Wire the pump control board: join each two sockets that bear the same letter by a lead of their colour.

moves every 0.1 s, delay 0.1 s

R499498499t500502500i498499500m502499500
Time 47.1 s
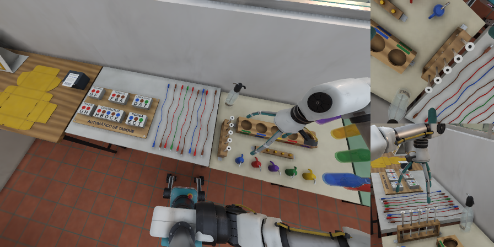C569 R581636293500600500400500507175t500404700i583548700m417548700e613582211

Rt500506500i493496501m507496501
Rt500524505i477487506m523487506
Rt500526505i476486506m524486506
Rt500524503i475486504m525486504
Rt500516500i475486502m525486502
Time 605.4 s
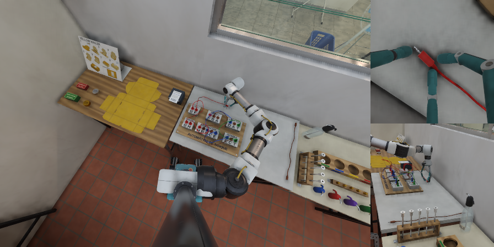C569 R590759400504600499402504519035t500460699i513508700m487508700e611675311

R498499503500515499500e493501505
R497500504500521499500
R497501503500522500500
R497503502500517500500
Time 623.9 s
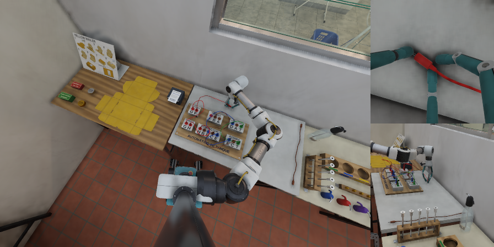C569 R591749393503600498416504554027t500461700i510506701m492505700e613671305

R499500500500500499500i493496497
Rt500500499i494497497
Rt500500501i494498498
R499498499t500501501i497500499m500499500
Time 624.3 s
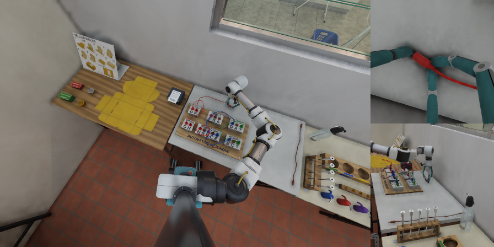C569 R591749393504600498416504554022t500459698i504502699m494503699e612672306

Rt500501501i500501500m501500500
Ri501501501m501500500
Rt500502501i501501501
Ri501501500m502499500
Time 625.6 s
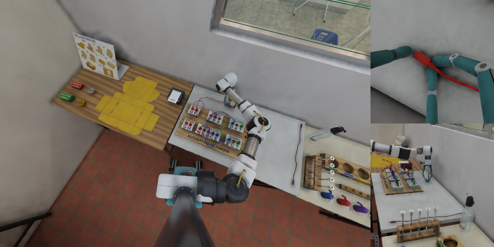C569 R593749392529594481421535550023t500460700i506503699m494503699e600671316

R499497499498500496500
Rm501500500
R500498499
hold
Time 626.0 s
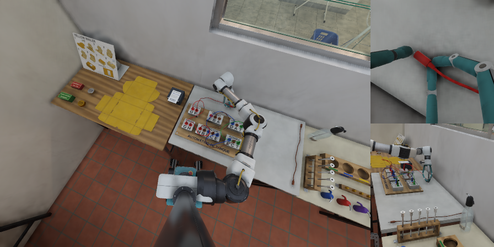C569 R594748392534591478423541549023t500460700i506503699m494503700e595671319

hold
hold
R497499500497500495500
R495499501493500490500
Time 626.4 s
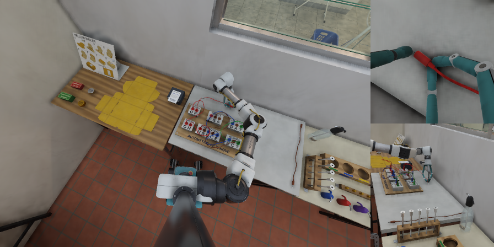C569 R594748392535591478423541549023t500460700i506503699m494503699e595671319

R493499502491500485500
R493499502490500484500
R494499502490500483500
R495499501490500484500
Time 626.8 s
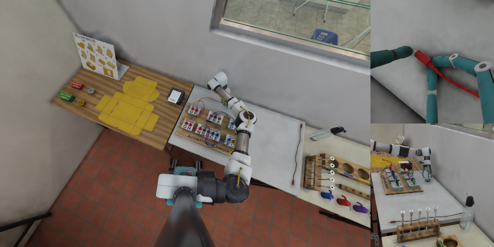C569 R593748392548582469430557544023t500460700i506503699m494503699e583672324

R495498500493500488500
hold
hold
hold
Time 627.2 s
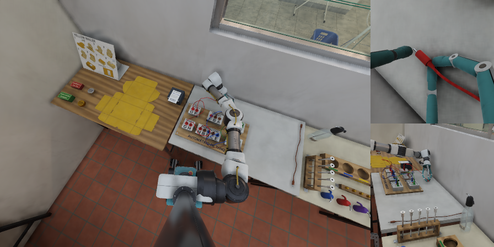C569 R593748392557573463438568540023t500460700i506503699m494503699e568675329

hold
hold
hold
hold
R499498496
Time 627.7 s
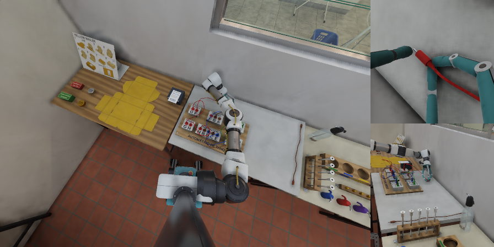C569 R593748392558573463439568540023t500460700i506503699m494503699e567675329

hold
hold
hold
hold
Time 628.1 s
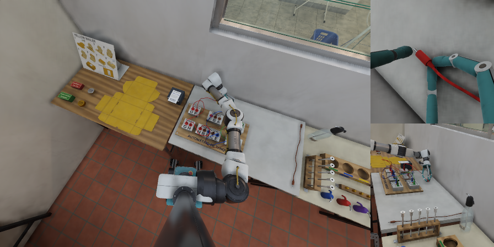C569 R593748392558573464438568540023t500460700i506503699m494503699e568675329

Rt500503501
Rt500502501
Rt500503501
Rt500504501
Rt500505500
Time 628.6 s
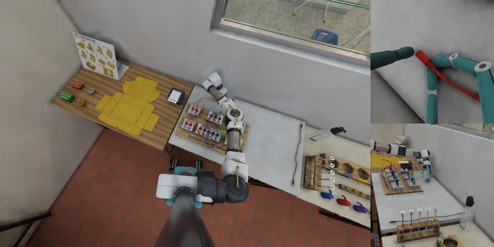C569 R593748392558573463439568540020t500463701i506503699m494503699e568675329

Rt500505500
Rt500506500
Rt500505500
Rt500505500
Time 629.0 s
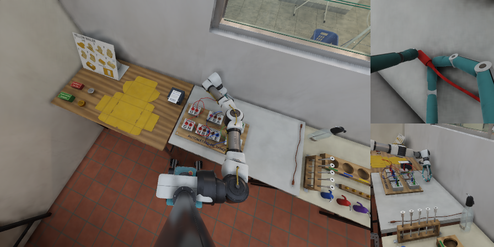C569 R593748392558573463439568540015t500471701i506503699m494503699e568675329

Rt500505500
Rt500505500
Rt500506500
Rt500506499
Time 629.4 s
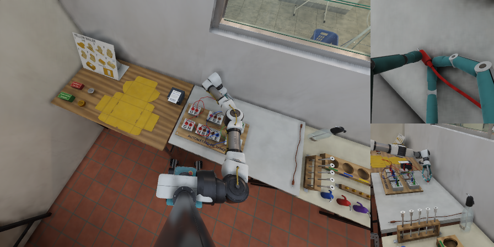C569 R593748392558573463439568540011t500477701i506503699m494503699e568675329

Rt500506499
Rt500506499
Rt500506499i500499500
Rt500506499i500498500m502499500
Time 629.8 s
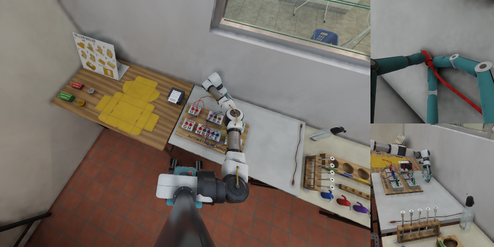C569 R593748392558573463439568540008t500482700i505504700m494504700e568675329

Rt500506499i500497500m502497500
Rt500506499i500495500
Rt500507499i499494499m502495499
hold
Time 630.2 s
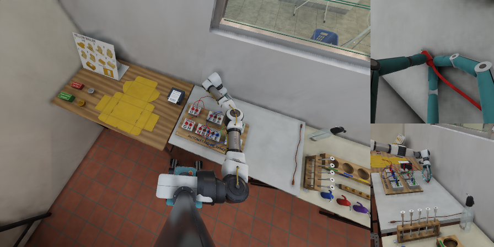C569 R593748392558573463439568540008t500484701i507504701m495504700e568675329

hold
hold
hold
R499489498
R499478498
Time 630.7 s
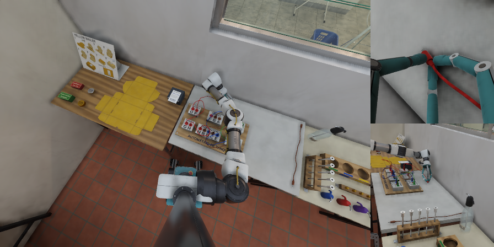C569 R593748392558573463439568540007t500484701i507504701m495504700e568675329

R499461498e512479502
R499451498e514469502
R499458497e510472503
R499475497
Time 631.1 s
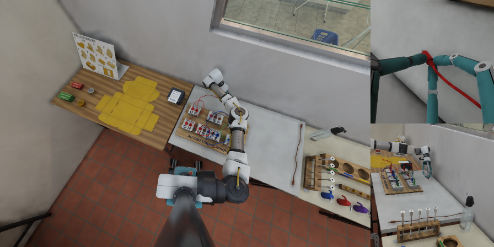C569 R593736392558573464438568540007t500484701i507504701m495504700e573669329

R499490497499500500500
hold
hold
hold
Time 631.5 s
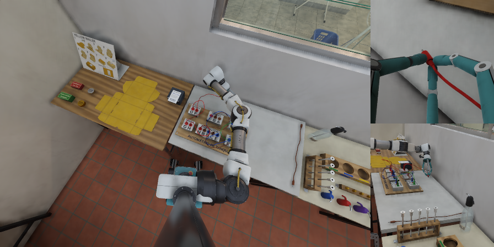C569 R593733391558573463438568539007t500484701i507504701m495504700e574664329

hold
hold
hold
R500485498506501508500e524482494
R502471497511502517500e549464484
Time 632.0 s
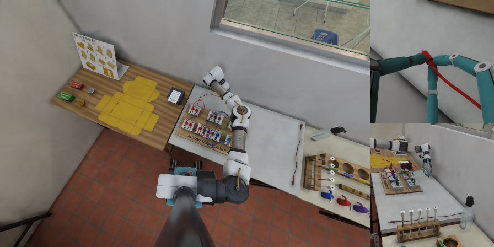C569 R593733391558573463438568539007t500484701i507504701m495504700e574664329

R505459495516503524500e566450475
R505457493518504527500e567451467
R504455494519505528500e564460461
R503453494519506529500e561472456
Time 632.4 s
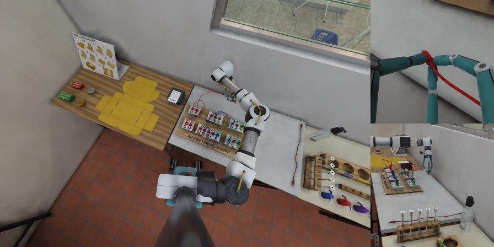C569 R593724392539588474427547549007t500484701i507504701m495504700e593650322

R500446491519506528500e557479453
R496440487519507527500
R486439479518508523500
R475443471516509520500
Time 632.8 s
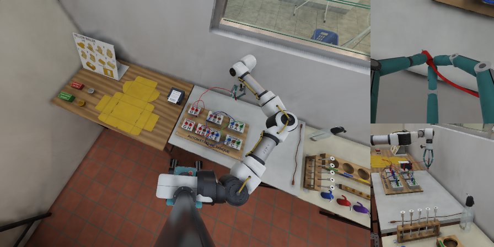C569 R591709391508599493421511561007t500484701i507504701m495504700e612641307

R464455461513509517500
R456467454512509515500
R451481450512509513500
R448491448512509513500
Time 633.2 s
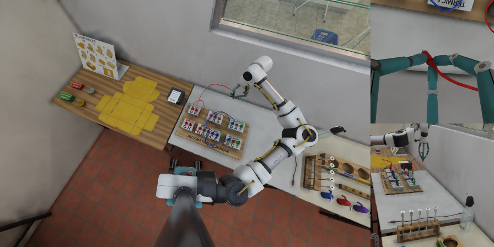C569 R580693381488599511428484568007t500484701i507504701m495504700e626640291

R446500448512509513500
R446507449512508513500
R450522454510507510500
R457536462507505508500
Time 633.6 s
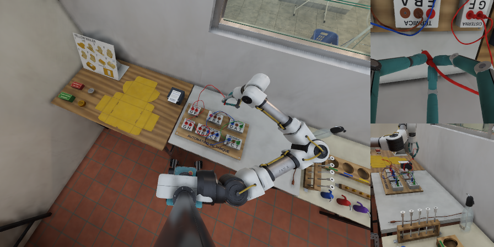C568 R563692366476593527439464571007t500484701i507504701m495504700e635644276

R469552473
R481561484
R489565495
R493560505e499518503
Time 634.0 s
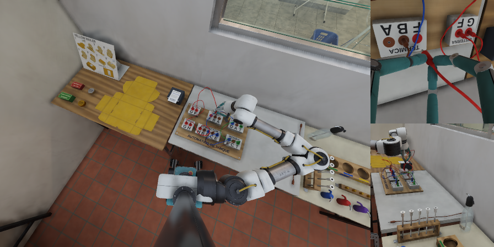C568 R551707357472590534445456571007t500484701i507503701m495504700e638651270

R494545517
R495527526
R497511522
hold
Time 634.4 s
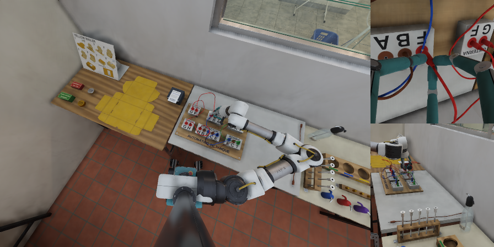C568 R549723361471590533446456571007t500484701i507503700m495504700e636655273

R499499504501500500500
hold
hold
R499499499
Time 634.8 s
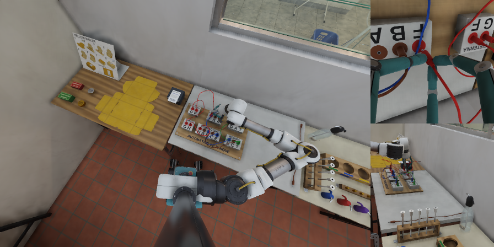C568 R549724364471590534445456571007t500484701i507503700m495504700e635656275

hold
hold
hold
hold
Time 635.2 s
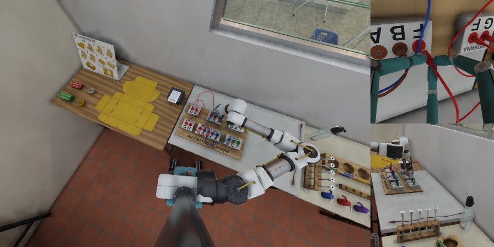C568 R549724364471590534445455571007t500484701i507503700m495504700e635656275

hold
hold
hold
hold
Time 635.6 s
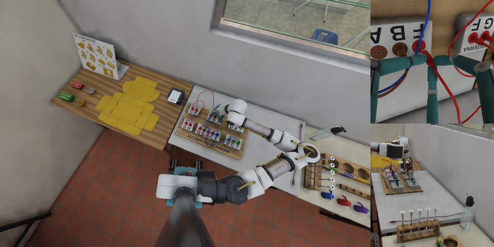C568 R549724364471590534445455571007t500484701i507503700m495504700e635656275

R495501498
R492503498
R491506497
R493506498
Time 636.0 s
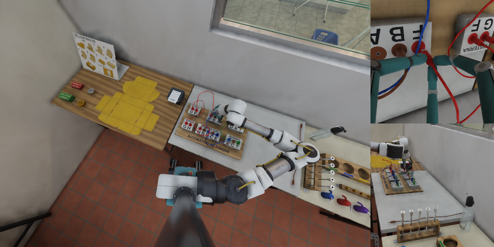C568 R548725364471590534446455571007t500484701i507503700m495504700e635656276

R495505498
R498504498
R500502497
R503500496
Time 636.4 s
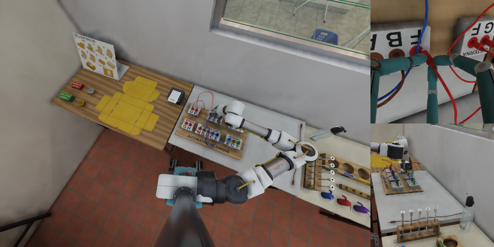C568 R547727363471590534445455571007t500484701i507503700m495504700e635657276

R505499496
R506498495
R506498495
R506498495
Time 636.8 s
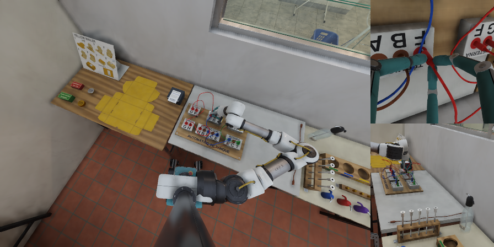C568 R549728362471590534445455571007t500484701i507503700m495504700e636657275

R505498495
R505498496
R503498497
hold
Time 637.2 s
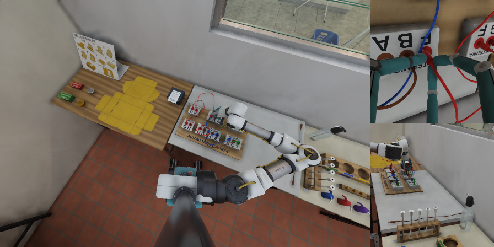C568 R551728361471589534445455571007t500484701i507503700m495504700e637657272

R498497500
R496495502
R495493504
R495492506
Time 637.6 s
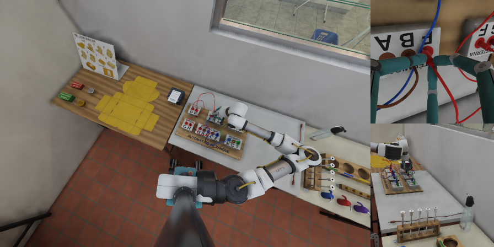C568 R551727361471589534445455571007t500484701i507503700m495504700e637657272

R495492506
R496493506
hold
hold
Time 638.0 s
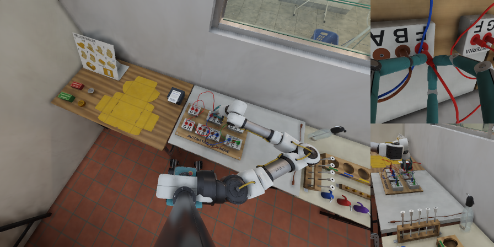C568 R550725363471590534445456571007t500484701i507503700m495504700e636657274

hold
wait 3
R499498501
hold
hold
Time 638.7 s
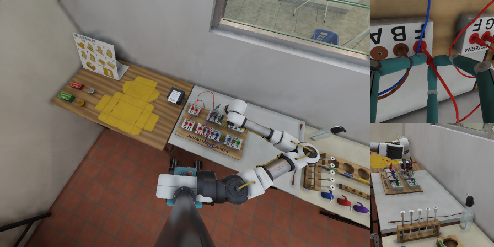C568 R550725364471590534445455571007t500484701i507503700m495504700e635657275

hold
hold
R499499493
R499500488
R498502483
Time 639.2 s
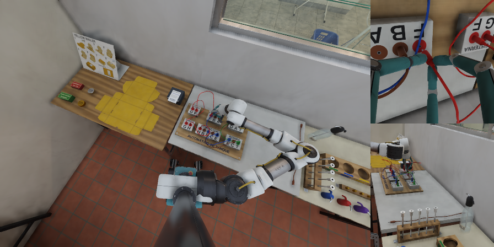C568 R550725364471590534445455571007t500484701i507503700m495504700e635657275

R497504483
R498505487
R497506492
R495504496
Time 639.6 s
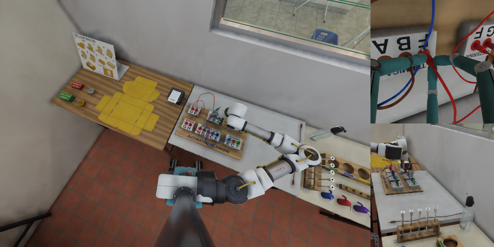C568 R549726359471589534445455571007t500484701i507503700m495504700e637657272

R493501499
R490499501
R489498502
R487499503
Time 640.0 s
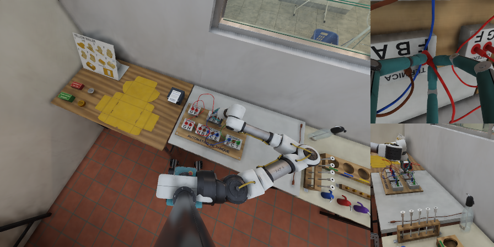C568 R548728359471589534445455571007t500484701i507503700m495504700e636658273

R486499503
R485498503
R486498503e495500510
R486498504e495497511
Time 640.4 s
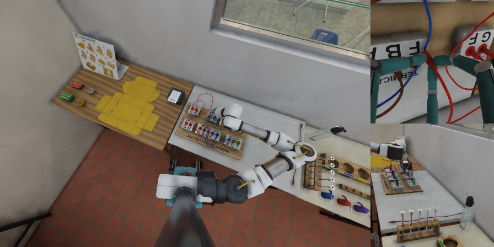C568 R544728360471590534445456571007t500484701i507503700m495504700e635659277

R487498503e496498509
R491499502e497500506
Re499503501
hold
